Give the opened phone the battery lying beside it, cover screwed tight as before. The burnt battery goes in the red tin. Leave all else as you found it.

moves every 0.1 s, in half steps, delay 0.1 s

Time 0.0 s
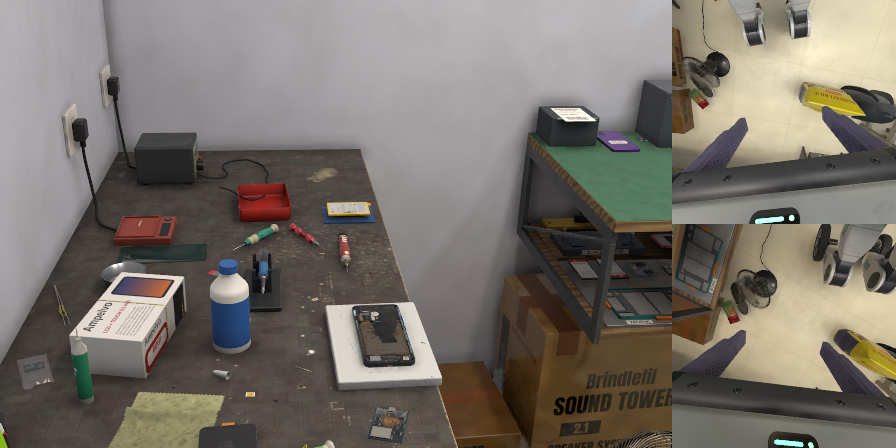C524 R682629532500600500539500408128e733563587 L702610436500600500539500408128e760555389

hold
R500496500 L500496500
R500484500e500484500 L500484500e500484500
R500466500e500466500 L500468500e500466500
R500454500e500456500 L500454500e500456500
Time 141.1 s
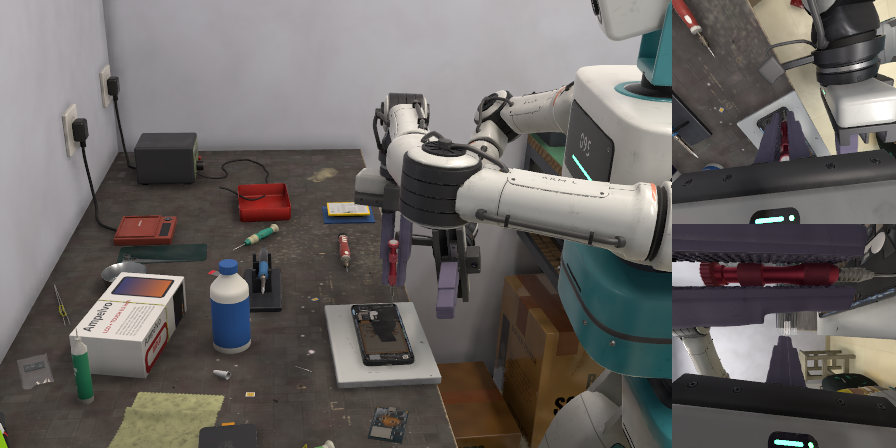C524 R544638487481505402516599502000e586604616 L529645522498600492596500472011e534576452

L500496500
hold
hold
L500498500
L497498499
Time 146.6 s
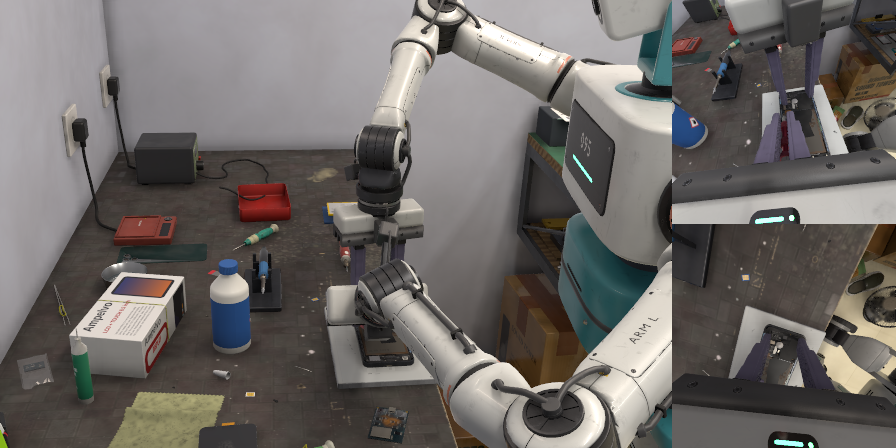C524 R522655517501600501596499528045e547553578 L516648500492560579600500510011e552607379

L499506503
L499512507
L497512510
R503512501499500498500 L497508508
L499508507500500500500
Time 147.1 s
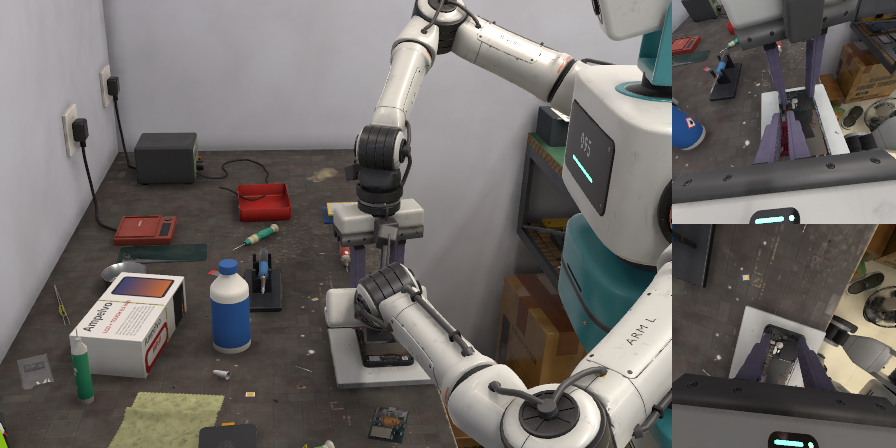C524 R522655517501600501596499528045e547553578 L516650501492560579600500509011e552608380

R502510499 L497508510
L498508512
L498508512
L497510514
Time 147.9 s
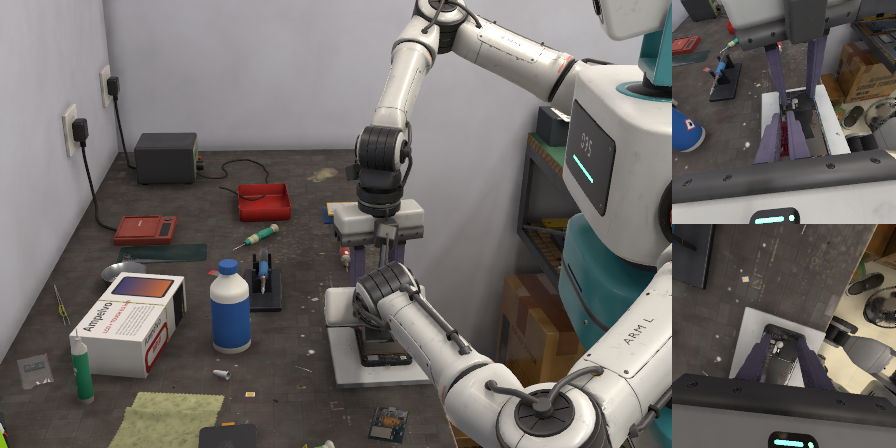C524 R522655517500600501596499527046e547553578 L515650502492561579600500509011e551608381

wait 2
L500510511502500499500
L500510511504500500500
L499510509509500501500
L499510509511500500500
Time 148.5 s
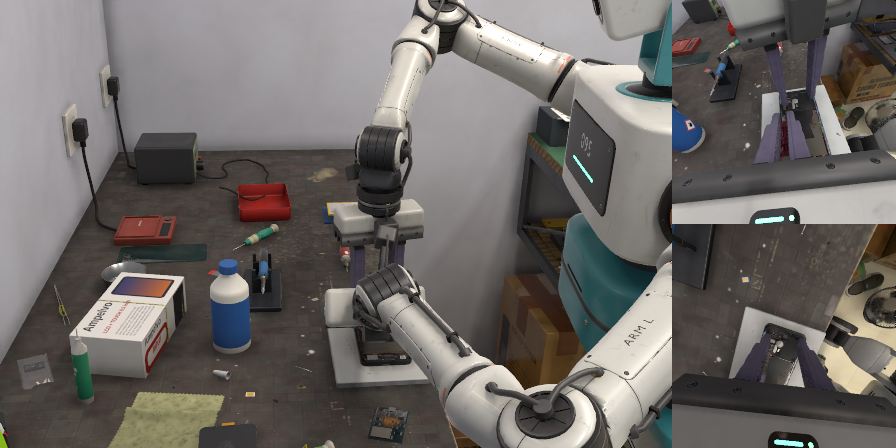C524 R522655517500600502596499527046e547553578 L515650503492559580600501509011e552608380

L502510510511500500500
L502510510509500501500
L502510510509500501500
L502510510510500498500
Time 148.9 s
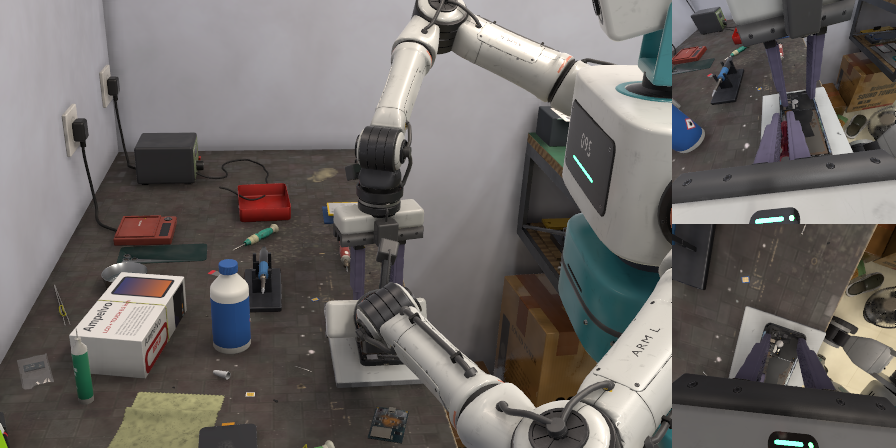C524 R522655517500600502596499527046e547553578 L515650502491553585600501510011e555611379

L501510508510500498500
L501510508509502501500
L501510508509502501500
hold
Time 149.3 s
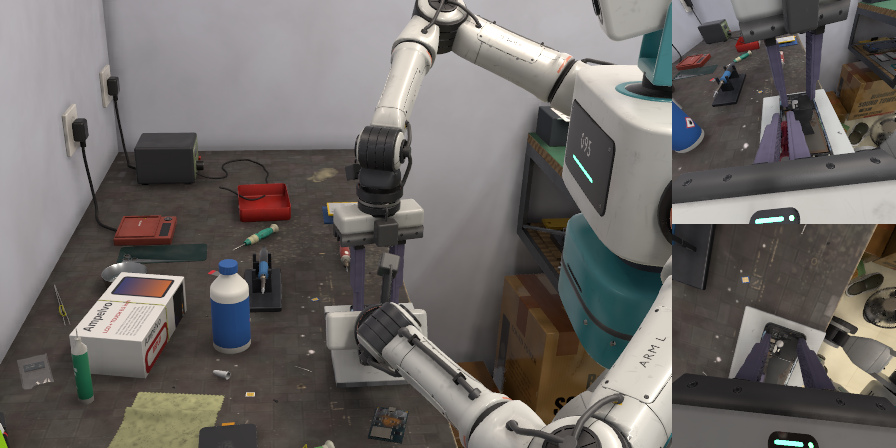C524 R522655517500600502596499528046e547553578 L515651502491546589600501509011e558615378

hold
L500506506
L501504502
L502504499
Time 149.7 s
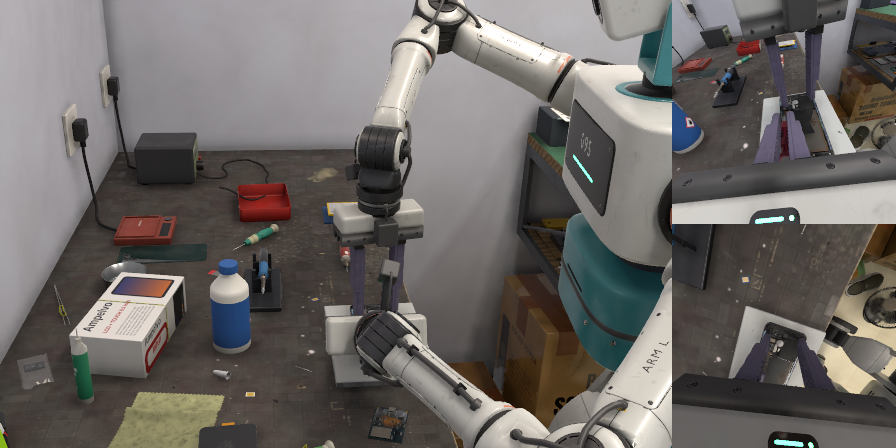C524 R522655517500600502596499528046e547553578 L515651502491543590600500509011e559616377

R503510497 L502502495
L503500490
L502500488
L500498489
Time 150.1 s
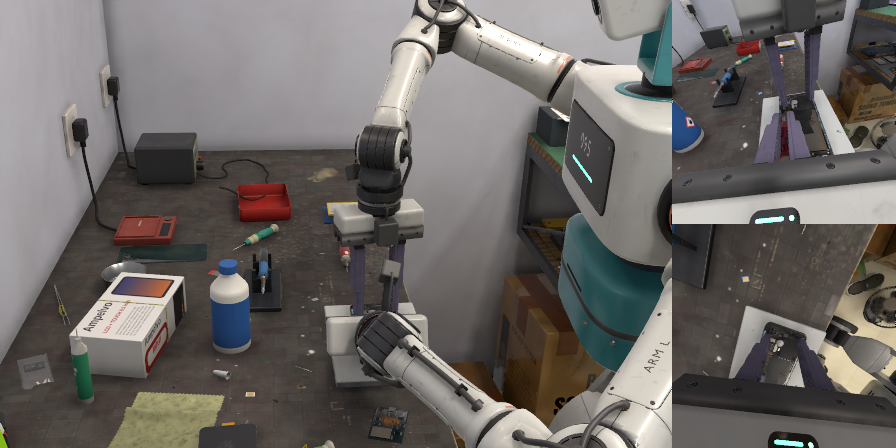C524 R522655517500600501596499528045e547553578 L516651501492543590600500509011e560616377

L499496492
hold
hold
hold
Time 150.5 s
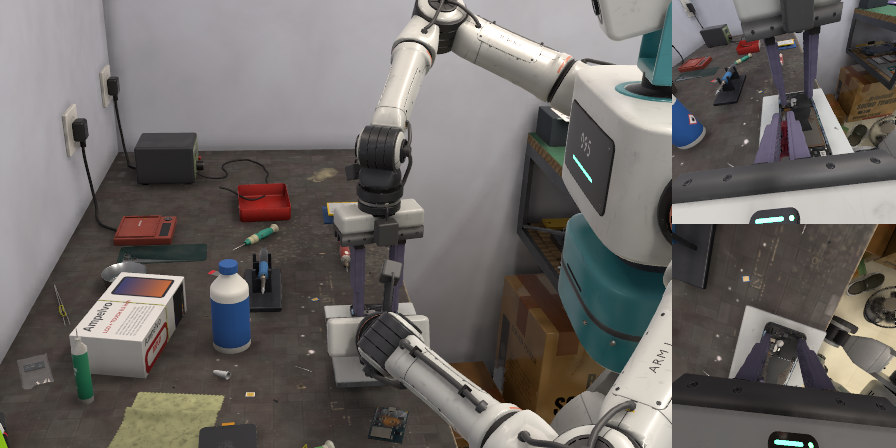C524 R522655517500600501596500528046e547553578 L516650500492544589600500509011e561615375

R504508499 L500492489
R504504499 L502480473
R502502499 L505468448493500499500
R502498499 L508458423482500499500
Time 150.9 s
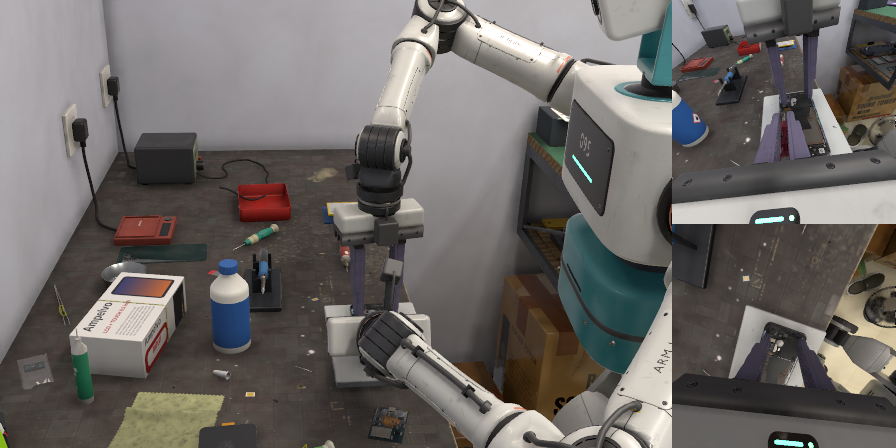C524 R522654517500600501596499528046e547552578 L516648497492544589600500509011e562613373

R502498499 L512454402469500497500
R502496499 L516454390459502495500e521414455
R502496499 L518456385455502495500
R500494500500500500490 L517460387455500495500
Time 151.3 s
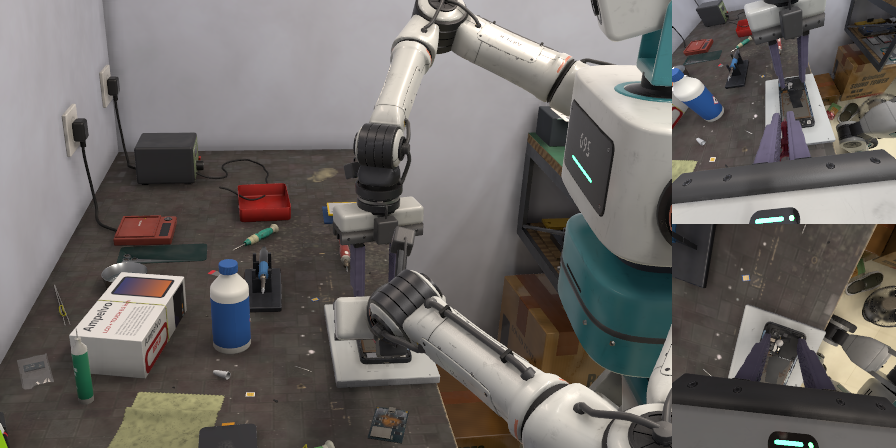C524 R522654517501600500596499528046e547552579 L519638476492562578600500510011e567598362

R501492497 L512468413464500495500
R501490491 L507480443475502497500
R503490480500502500500 L504492473
R502490467 L501498493496500500500
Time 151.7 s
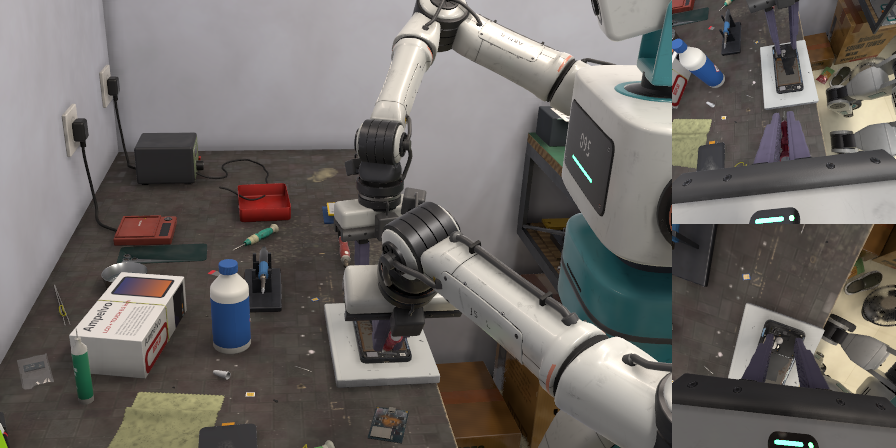C524 R522652516501600500596499528036e547552578 L522631457494581558600501509011e571588359

R504494455500504500500
R507500448498504501500 L500500500
R506502450499504503500 L500500500
R504502457
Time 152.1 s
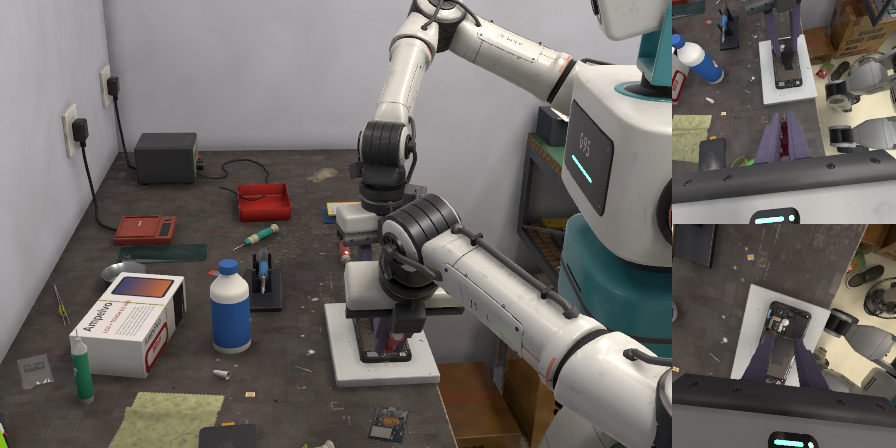C524 R523651507501600500597499525036e545551571 L522631456494582557600500509011e571588359

R504502468
R503502480
R501502491
hold
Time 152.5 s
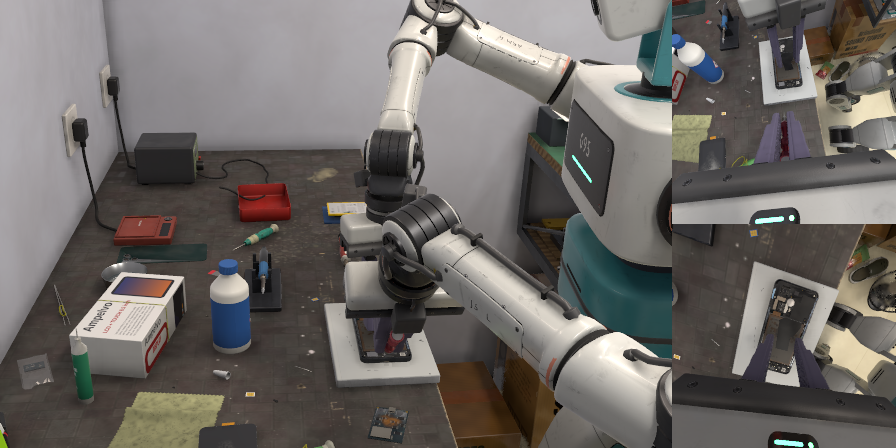C524 R524651499500600500597500524036e543551564 L522631456494582557600501509011e571588359

hold
R498506501500502500500
R497512499
R499514498500502500500
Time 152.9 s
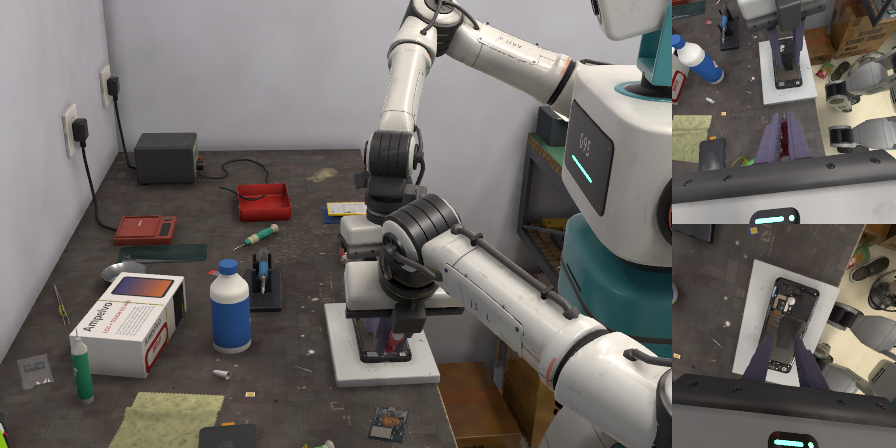C524 R524652499500600500597500524036e542551564 L522631456494582557600501509011e571588359

R500510500
hold
hold
R500500500498500501484
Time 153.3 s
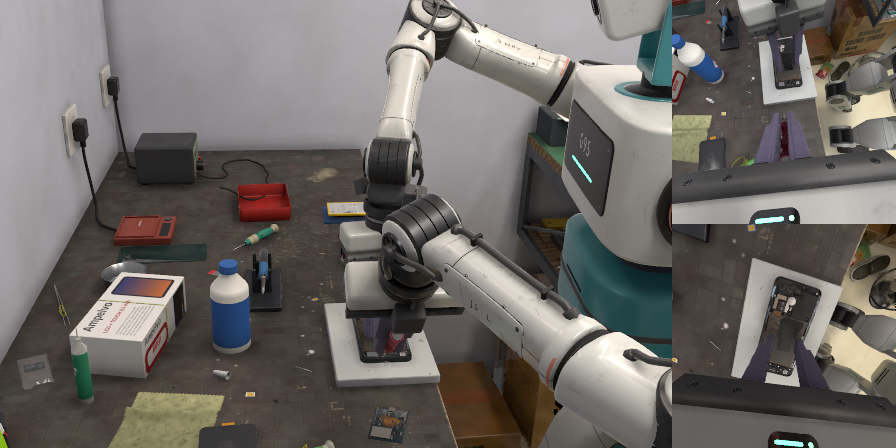C524 R524654499500600500597500523036e542552564 L522631456494582557600501509011e571588359

hold
R500500500500500500500
hold
hold
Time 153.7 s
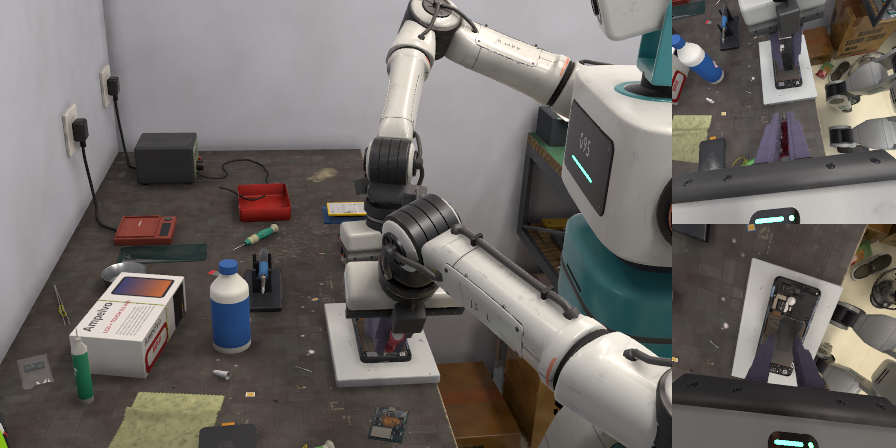C524 R524654499500600499597500523020e542552564 L522631456494582557600501509011e571588359

hold
hold
hold
hold
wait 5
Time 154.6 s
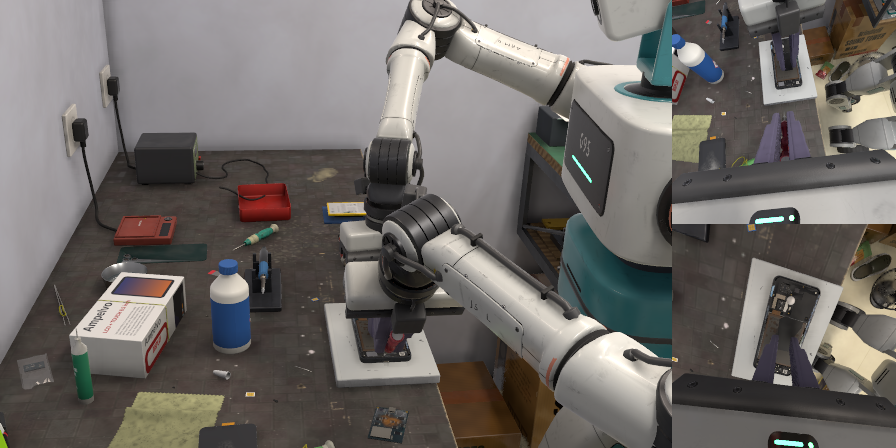C524 R524654499500600500597500523020e542552564 L522631456494582557600501509011e571588359

R500500500500500500512
hold
hold
hold
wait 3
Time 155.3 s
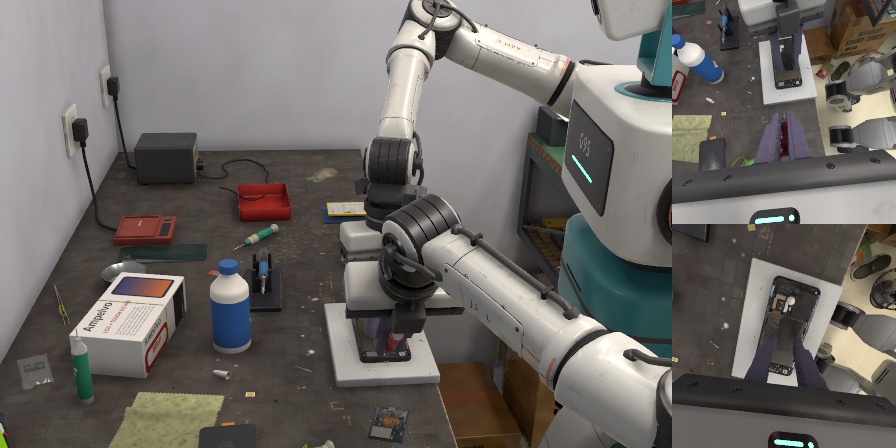C524 R524654499500600500597500523032e542552564 L522631456494582557600501509011e571588359

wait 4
R500502500
R500502500500500500488
R500502500
hold
hold
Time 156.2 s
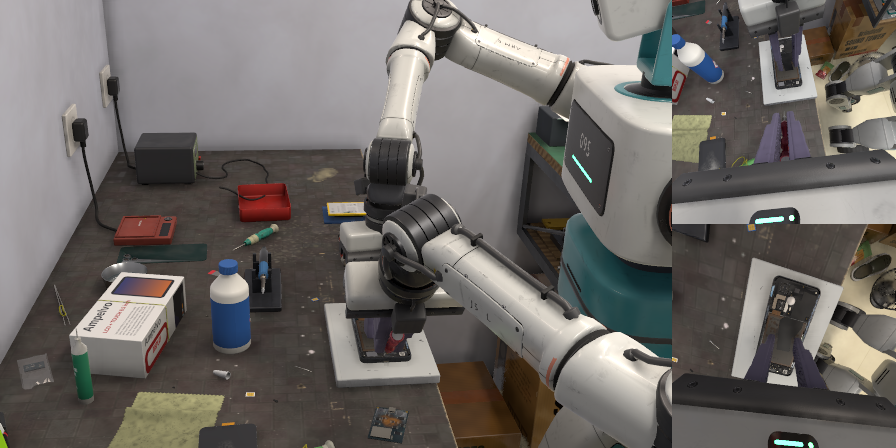C524 R524654499500600500597500523032e542552564 L522631456494582557600501509011e571588359

hold
hold
hold
hold
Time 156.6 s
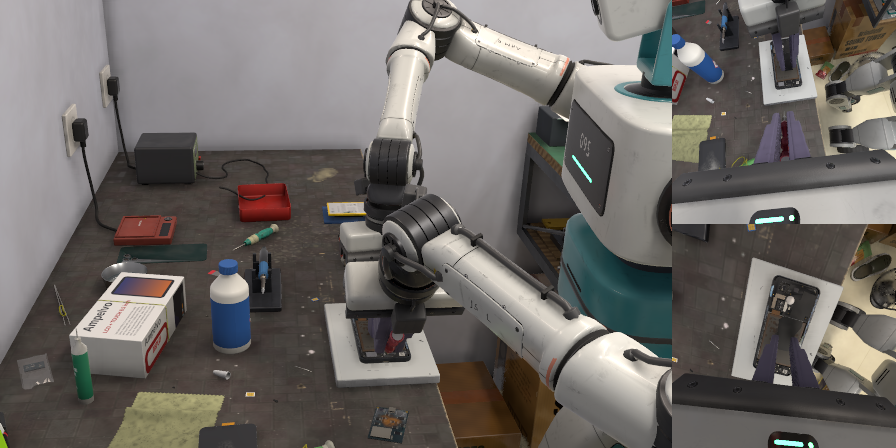C524 R524654499500600500597500523020e542552564 L522631456494582557600501509011e571588359

hold
hold
hold
hold
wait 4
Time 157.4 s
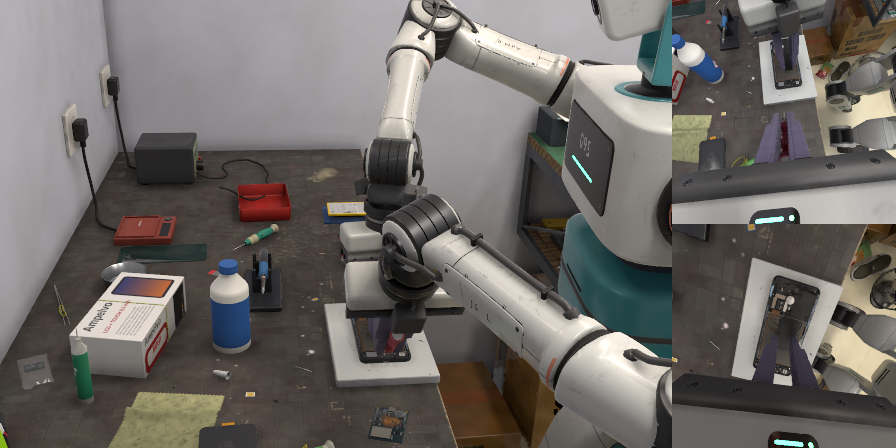C524 R524654499500600500597500523020e542552564 L522631456494582557600501509011e571588359

R500500500
hold
hold
R500498500
hold
R500498500
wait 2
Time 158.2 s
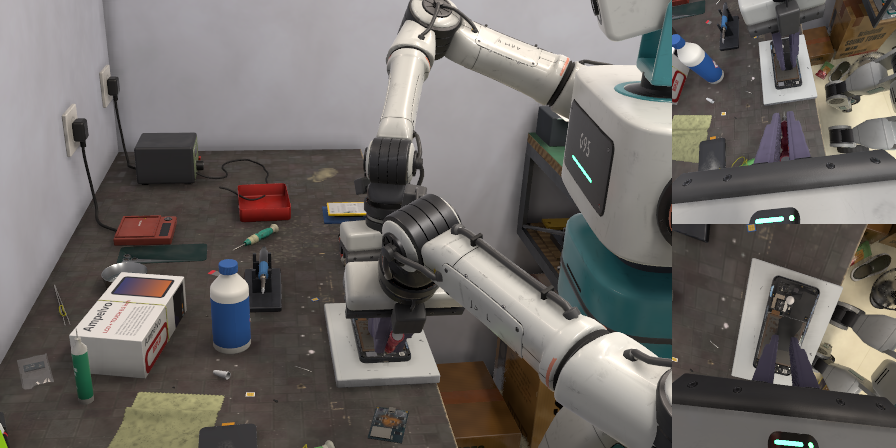C524 R524654499500600500597500523020e542552564 L522631456494582557600501509011e571588359

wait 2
R500498500
hold
R500498500
R500498500
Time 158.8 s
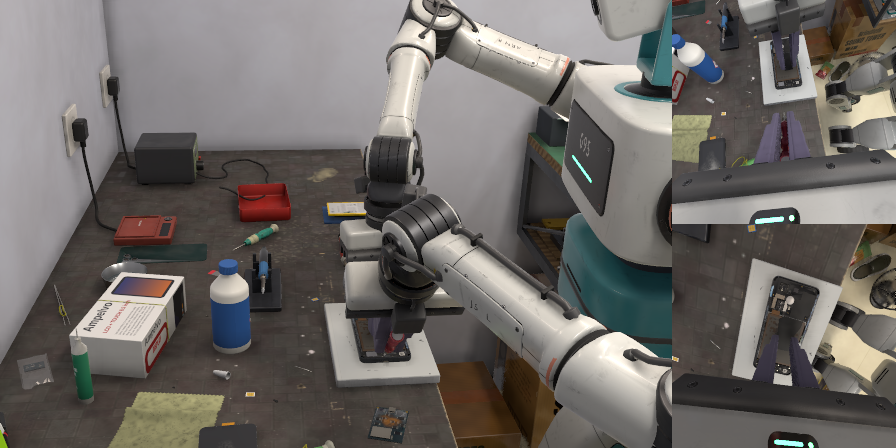C524 R524653499500600500597500523020e542552564 L522631456494582557600501509011e571588359

R500496500
hold
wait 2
R500498500
R500496500
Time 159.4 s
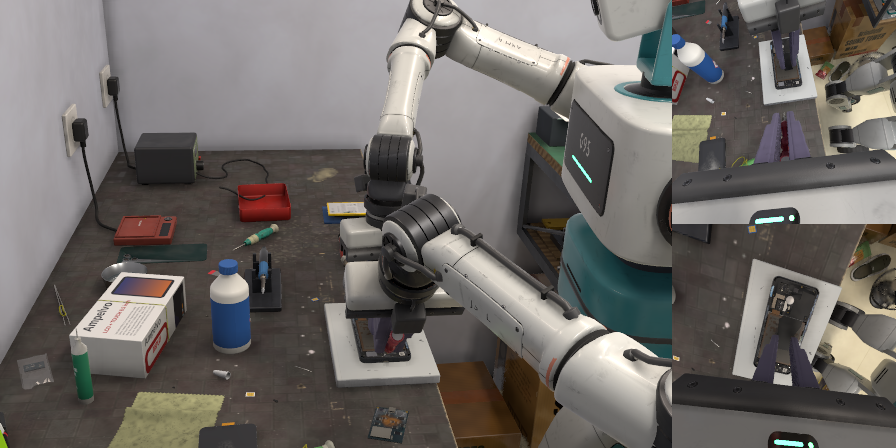C524 R524653499500600500597500523020e542552564 L522631456494582557600501509011e571588359

R500494500
R500494500500500500480
R500488500
R500480500 L499500503
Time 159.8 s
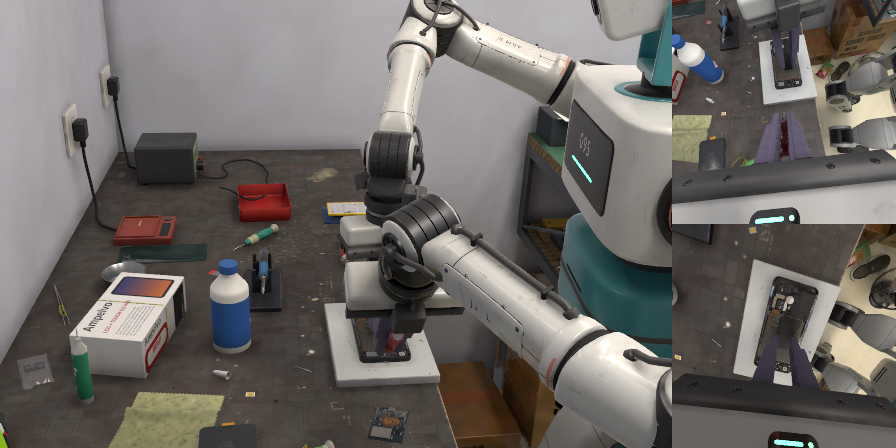C524 R524651499500600500597500523020e542551564 L522631456494582557600501509011e571588359

R503472503494496500500 L499502518491502499500
R505466507484488502500e521486547 L498504538482504499500
R510472515465476505500 L493508559472506500500
R517482521450464509500 L492510572466508501500
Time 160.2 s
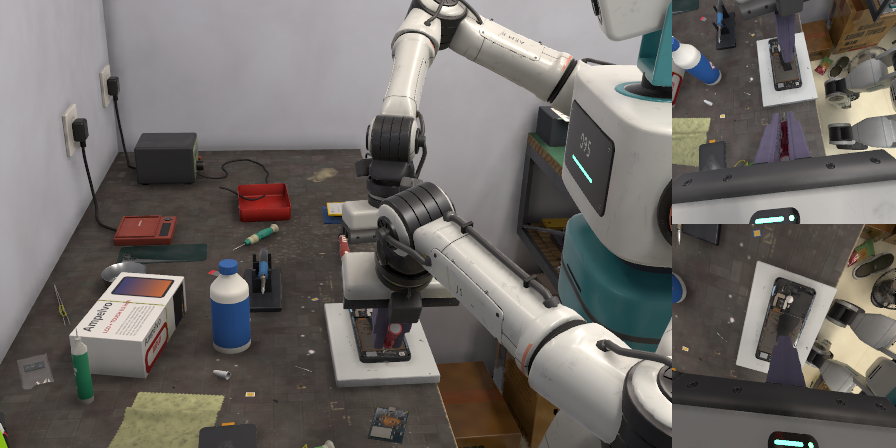C524 R525645500499600494596502527000e545549570 L522631460496586552600500507011e563588363

R521486526440460516500 L493508578464510502500
R522488528435458522500 L494508576464510502500e409468621
R521486526440462527500 L495506569468508502500e428466622
R517486526445470531500e614600594 L496504564470508501500e445468615
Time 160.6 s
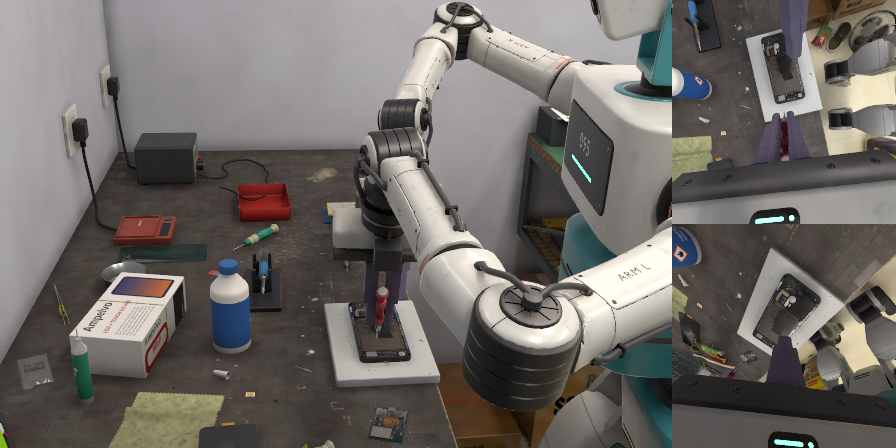C524 R529642505496587451583530547000e562563603 L520633477499596527600501500011e540584387

R515486526450476531500e613594571 L496504560474508500500
R513486527455480533500e603570547 L496502553477506501500
R513486523460484534500e587552529 L495502547477506503500
R513488523461488533500e574542518 L495502545479506502500
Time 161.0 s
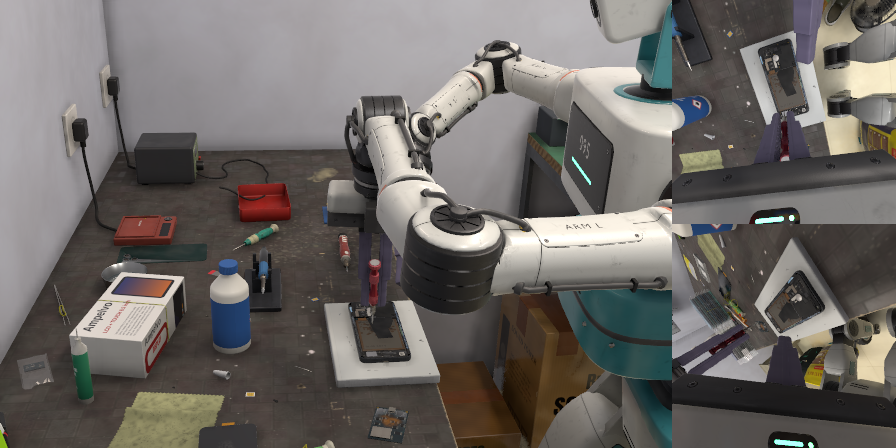C524 R533639511491560421562566543000e586582620 L519634490500600506600501494011e531578412

R512490525464490534500e566528514 L496504538483506500500
R512488523465494536500e552524507 L497504529487504501500
R515486520463496537500e540520503 L497500525490504502500e504484548
R516488508465498536500e523522499 L504502526494534500500e506474536
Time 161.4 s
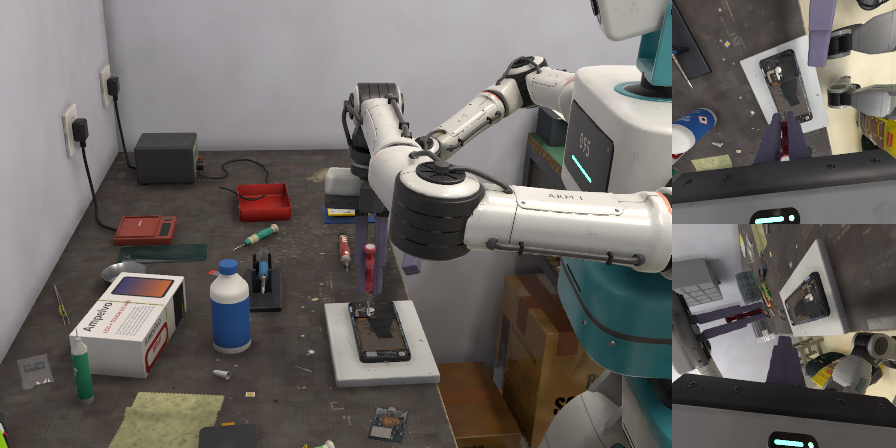C524 R535636516485532407539589524000e601589623 L518635498499600491600500490011e530574430

R517488489469500534500 L516508530498574501500e505480522
R518494458479500523500 L532514541500596500500
R517500429491500510500 L543516558502602499500
R517504413 L547520569502602499500
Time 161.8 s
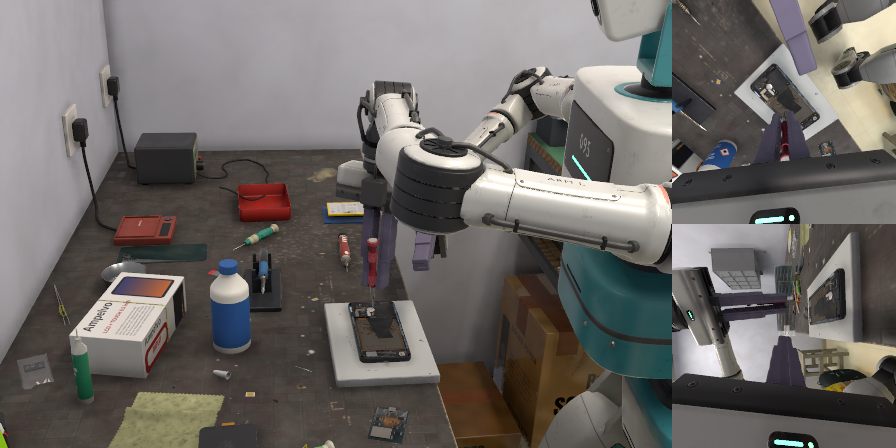C524 R539633513481507402517598503000e603595623 L522637506493599490584500445011e531571437

R518506411 L547520569500602500500
R514510423 L542516556500602500500e507508534
R513516441 L529512540500602500500e503504514
R507518465 L515508522499572498500e501504502
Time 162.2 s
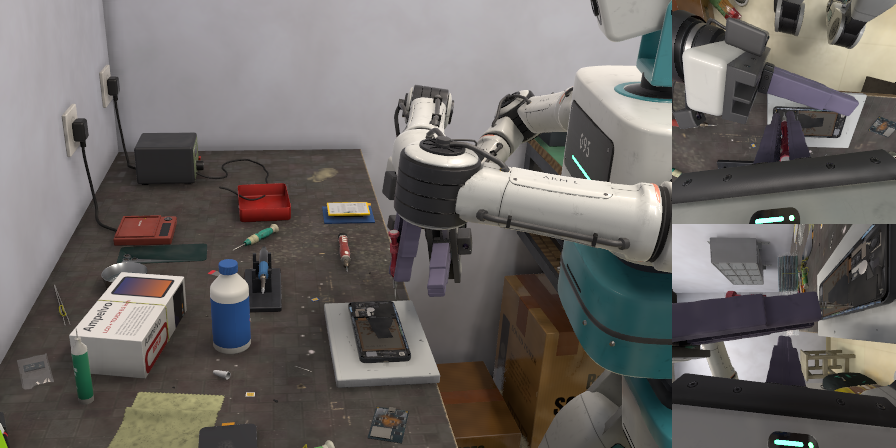C524 R542635495481505402516599502000e596605618 L532641520488599498520500402011e533574447

R503516486 L505504507499528498500e500502500
R500512496 L501500502
hold
hold
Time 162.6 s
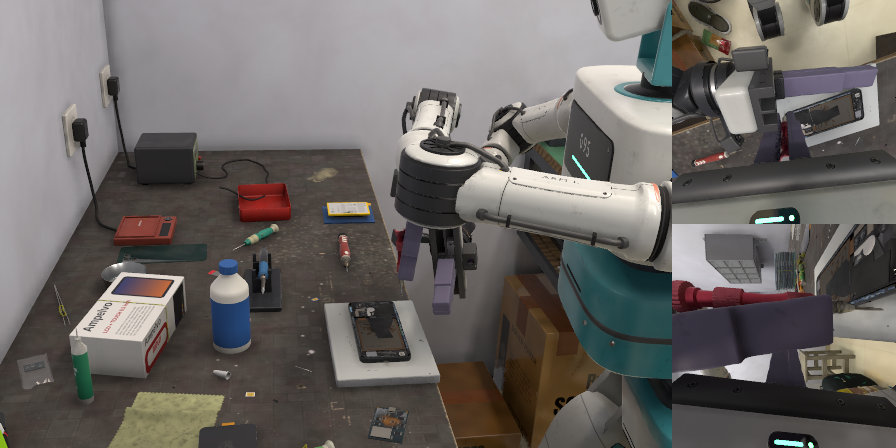C524 R543638489481505402516599502000e594610616 L534642523489599501488500401011e533574447

hold
L499500498500544500500
L499500496500588500500
R500500500 L500500496502600499500
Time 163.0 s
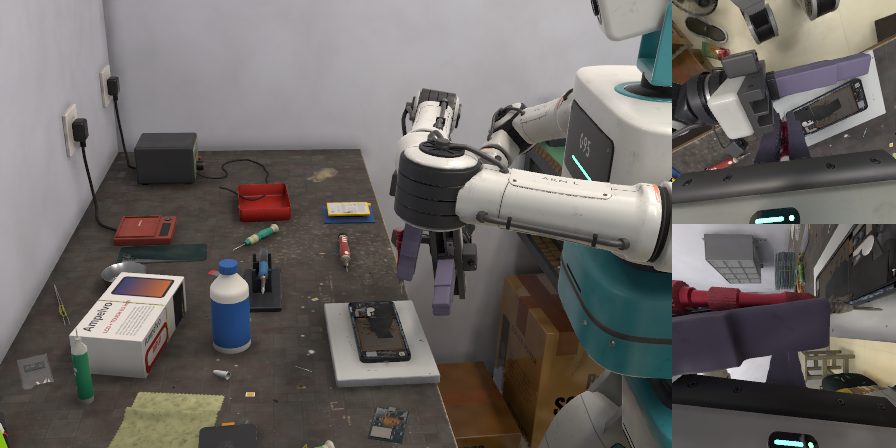C524 R543638490481506402516599502000e594610616 L534642523489599504465500406011e532575446

L499500496500600500500e494506474
L499500496498602501500
L497500499500602500500
L497498499500602500500
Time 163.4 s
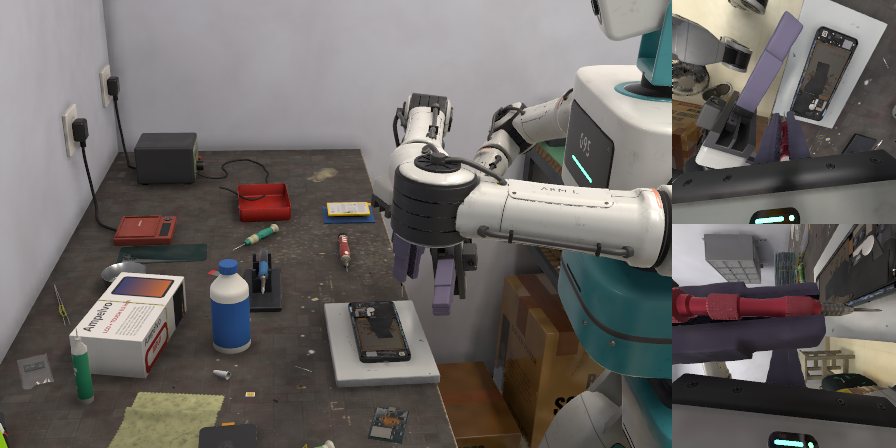C524 R543638490481506402516599502000e594610616 L533642522495599510409500458011e531577441

L497498499500602500500e499506498
L498500501500602500500
L498500501500602500500
L498500501500602500500e502504514
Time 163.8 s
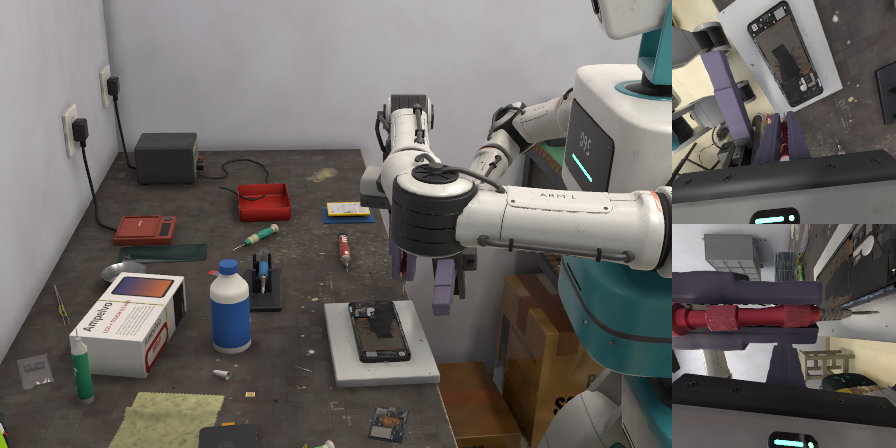C524 R543638490481506402516599502000e594610616 L533642522504599511406500535011e531579439

L499500503500602500500
L497500503501602502500
L499500503501602502500
L499500503500600500500e506496530
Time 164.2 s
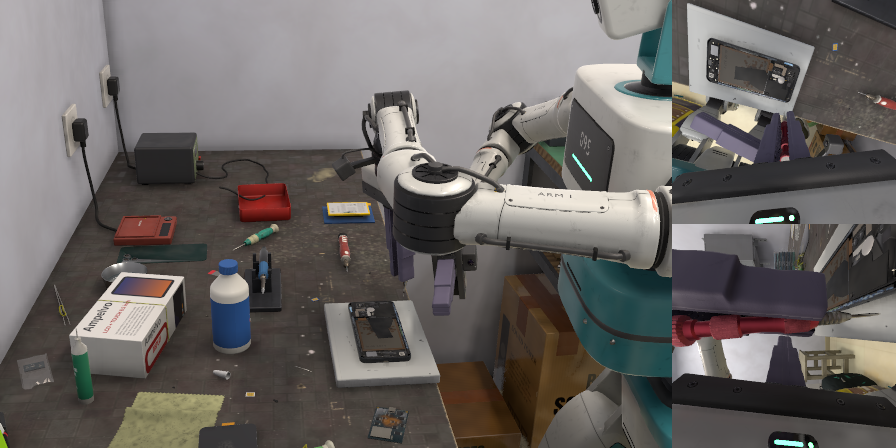C524 R543638490481506402516599502000e594610616 L532642522510599505458500591011e532580444

L499500503500594500500
L499498503501558502500
L498498501500520500500
hold
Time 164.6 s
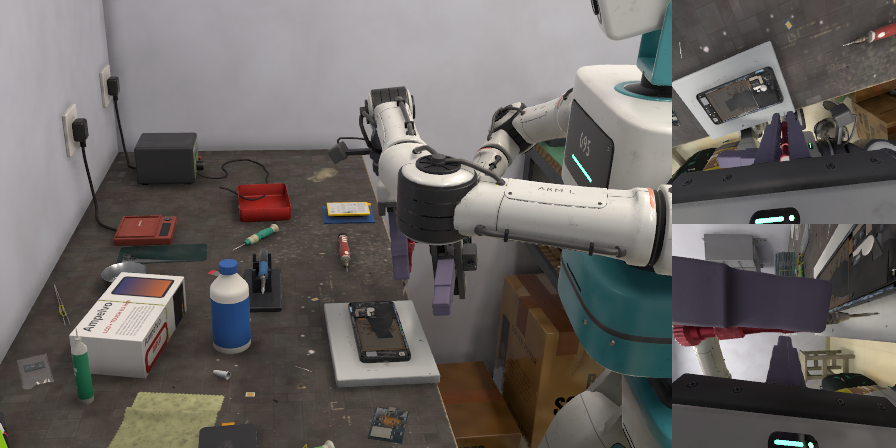C524 R543638490481506402516599502000e594610616 L532642523511599499512500599011e533580449

hold
hold
L492502501500500494500
L483502500498500486500
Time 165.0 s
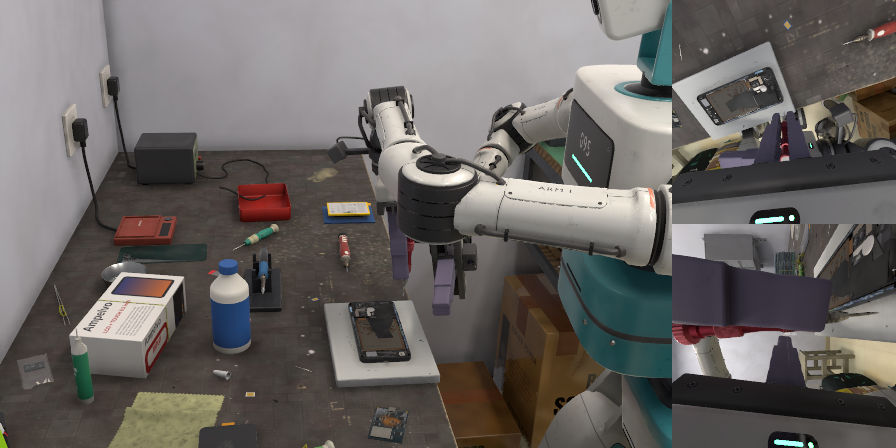C524 R543638490481506402516599502000e594610616 L532642523512599498512500599011e533580450

L481502501498498484500
L483502500497498486500
L483502500497500486500
L483500500497500486500
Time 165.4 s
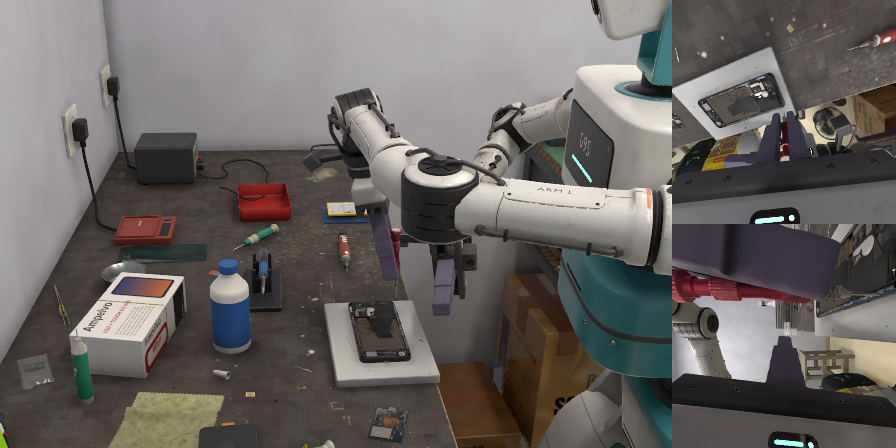C524 R543638490481506402516599502000e594610616 L528642523524597496512501599011e534581453

L489500500498500490500
L496500500
L497500499500500500500
hold
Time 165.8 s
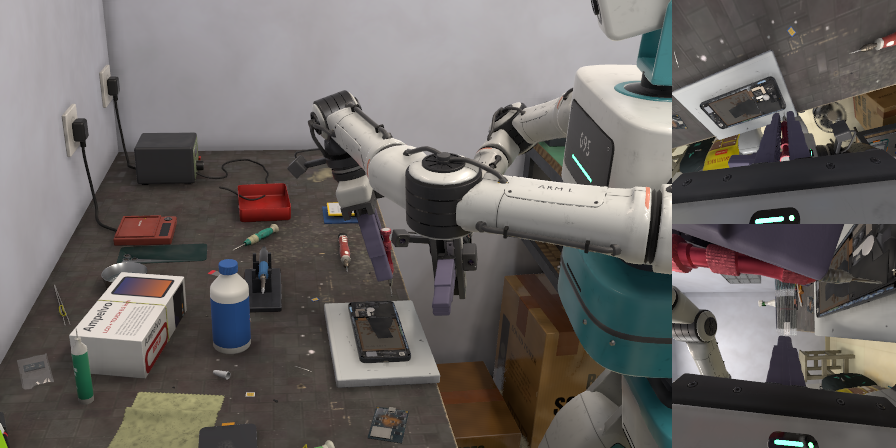C524 R543638490481506402516599502000e594610616 L526642523530595495512501599011e536582458

hold
hold
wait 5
L500500496501454502500e481490452
L503500490502406506500
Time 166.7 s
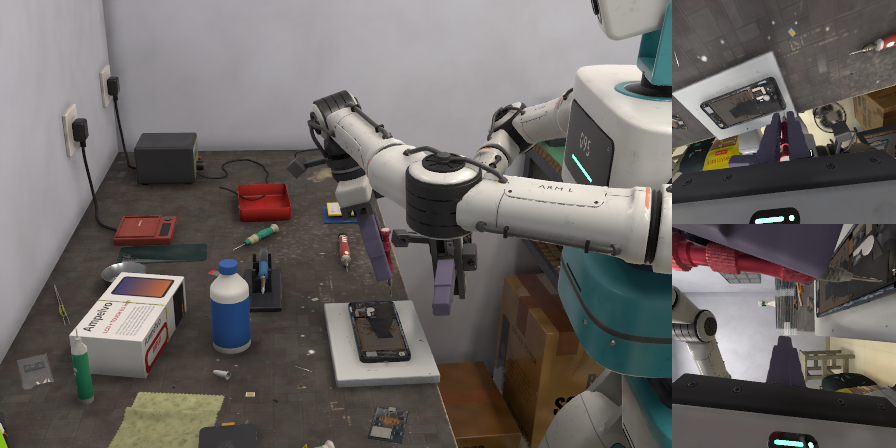C524 R543638490481505402516599502000e594610616 L526642523530595497507501600011e536582458

L504498490501392508500
L508498493498392505500
L509498496495392504500e489488442
L507498497495394504500e495474461
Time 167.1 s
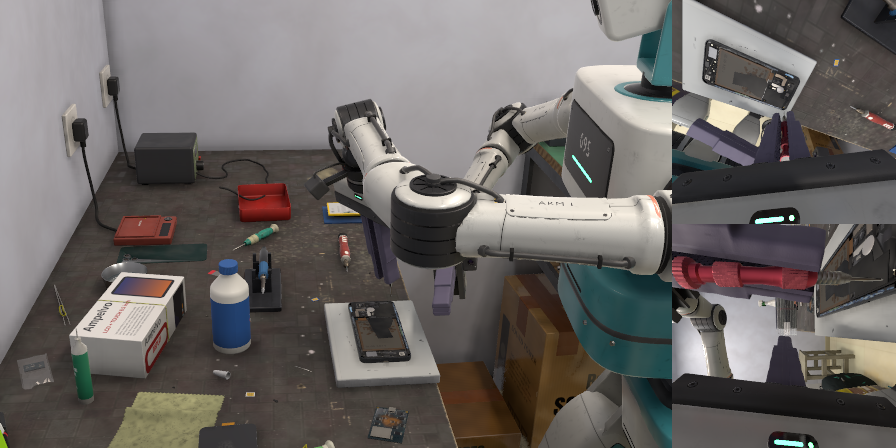C524 R543638490481506402516599502000e594610616 L527642521518597517431500573011e530581438

L506498500494394502500e499468481
L506498500494392500500
L507498501491390499500
L506498504492388497500
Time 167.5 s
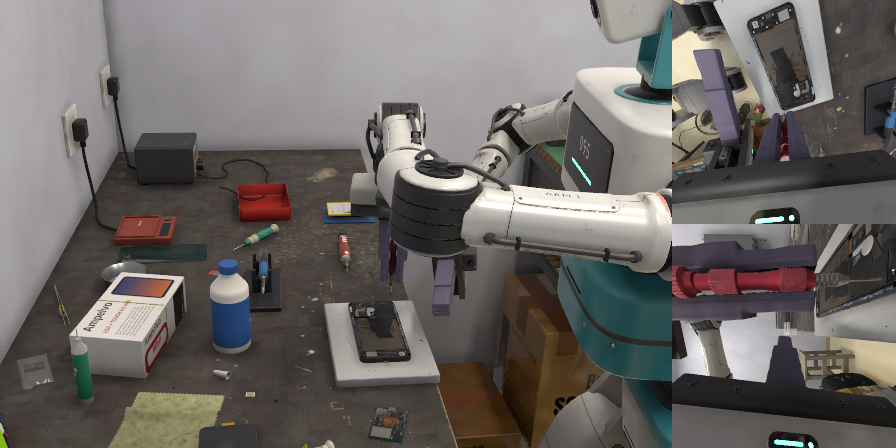C524 R543638490481506402516599502000e594610616 L528642521499598520400499499011e530575432

L504498505492388497500
L503498503494388496500e509474544
L500498504496388495500
L500498504497388493500
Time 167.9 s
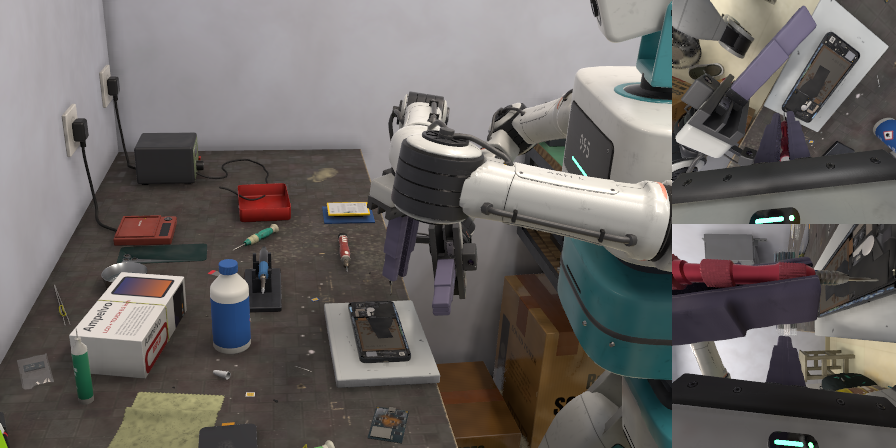C524 R543638490481506402516599502000e594610616 L529641522489599509435500424011e532570440

L500500504498416494500
L501500502499464498500
L500500500500492500500
hold
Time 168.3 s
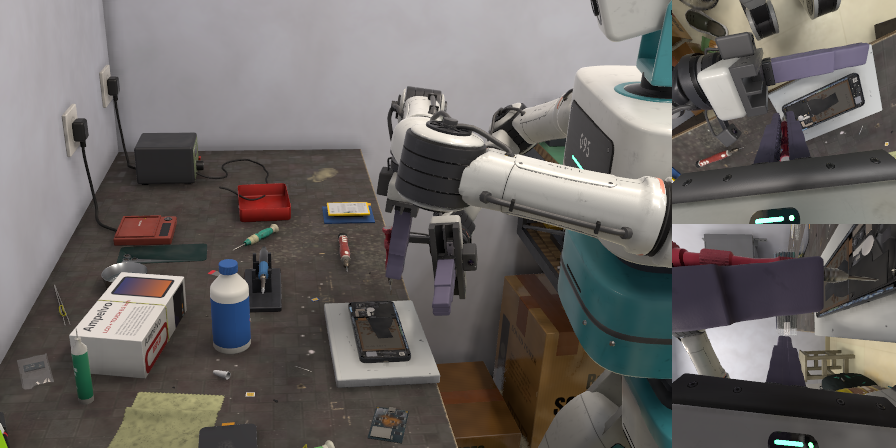C524 R543638490481506402516599502000e594610616 L529641523490599502479500402011e533569446

hold
hold
L496500500500500494500
L492502501497500488500
L489504500497500486500
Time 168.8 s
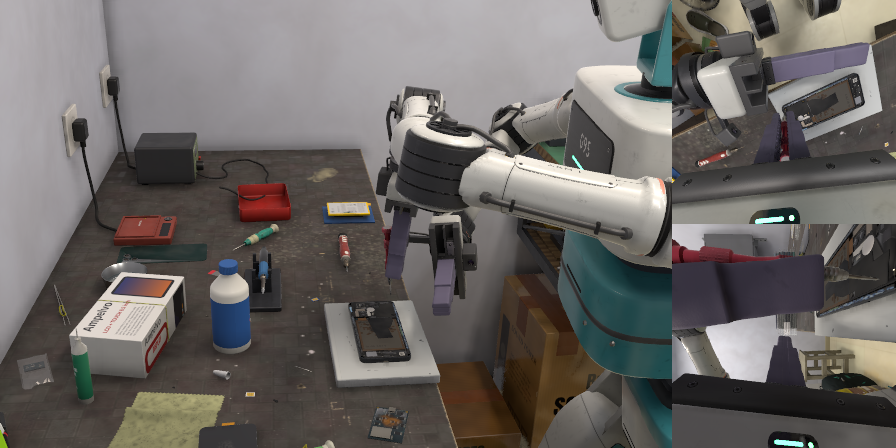C524 R543638490481506402516599502000e594610616 L529641523492600502479500402011e533569446

L490504502497500486500
L490504502497500486500
L489502500497500488500
L494504500499500492500
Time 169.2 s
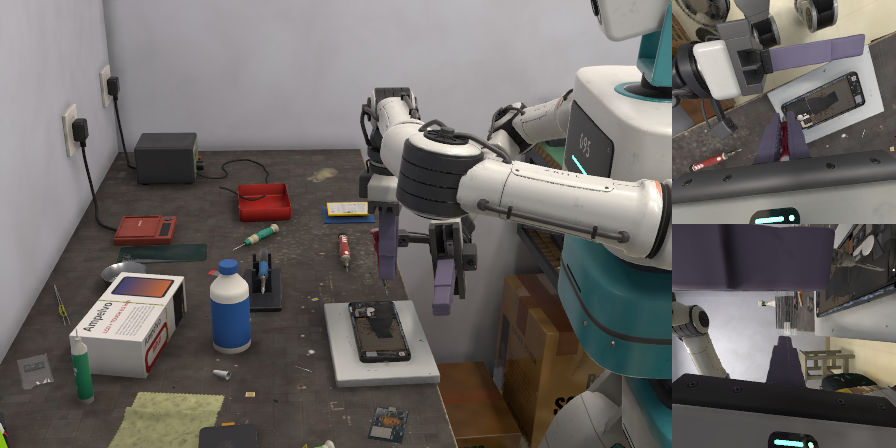C524 R543638490481506402516599502000e594610616 L526642523503600499479500402011e533572449

L498504501
L500504500
L500504500
hold
